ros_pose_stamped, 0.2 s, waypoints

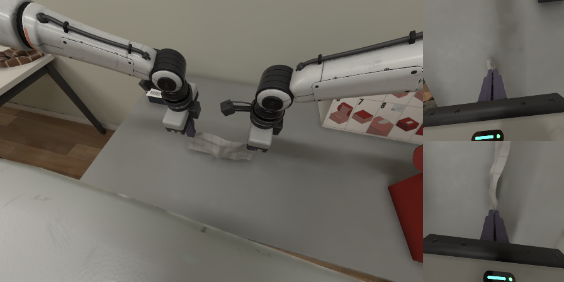R 457 -7 131, 20 1 -98, 98 6 20, 2. L 447 193 131, 19 1 -98, 98 5 19, 2. Base. Head 18 55. Camera 139 22 575, 55 18 -82, 31 -95 0
right_pose: {position: {x: 0.4571, y: -0.0069, z: 0.1307}, orientation: {x: 0.682, y: 0.725, z: 0.071, w: 0.068}}
right_gripper: {position: 0.0021}
left_pose: {position: {x: 0.4466, y: 0.1934, z: 0.1306}, orientation: {x: 0.685, y: 0.722, z: 0.069, w: 0.069}}
left_gripper: {position: 0.0021}
base: {forward: 0.0000, left: 0.0000, turn_left: 0.000}
head: {pan: 0.314, tilt: 0.960}

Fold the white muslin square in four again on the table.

right_pose: {position: {x: 0.4495, y: -0.0073, z: 0.1176}, orientation: {x: 0.681, y: 0.723, z: 0.083, w: 0.074}}
right_gripper: {position: 0.0006}
left_pose: {position: {x: 0.4381, y: 0.1927, z: 0.1176}, orientation: {x: 0.684, y: 0.721, z: 0.081, w: 0.075}}
left_gripper: {position: 0.0014}
base: {forward: -0.0001, left: 0.0000, turn_left: 0.000}
